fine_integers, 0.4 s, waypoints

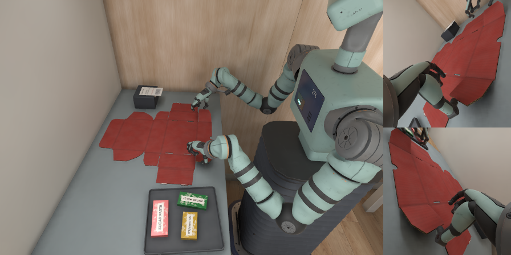R 443 -275 41, 17 11 -98, 80 56 20, 38, tips 9 4 95, 13 72 94, 6 37 63. L 444 37 41, 17 -11 -98, -80 57 -20, 37, tips 9 -4 94, 13 -71 94, 5 -37 63. Base. Camera 440 638 720, 3 -75 -66, -100 -6 2
44337,-27531,4119,13979,26886,2705,3784,934,378,9453,1299,7151,9378,565,3692,6279,44355,3697,4127,-13936,26929,-2705,3705,924,-449,9416,1299,-7147,9379,472,-3680,6278,0,0,0

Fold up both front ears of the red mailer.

44321,-23396,6750,14047,26875,2817,3308,1834,833,9264,1303,7123,9396,566,3693,6289,44211,-451,6724,-14005,26926,-2795,3331,1937,-854,9263,1302,-7120,9397,472,-3678,6216,-5,-1,-1
